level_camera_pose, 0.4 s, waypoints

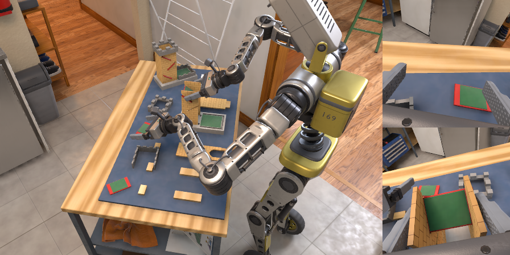R -10 816 1071, -85 51 15, 17 0 99, 81. L -206 898 942, -82 44 37, 42 1 91, 110. Base. Camera 1001, 0 69 72, 100 0 0
R497704518415551515517500599081 L448724486418544537542501591110 B500500500

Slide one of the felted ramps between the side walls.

R498704518415551515517500599071
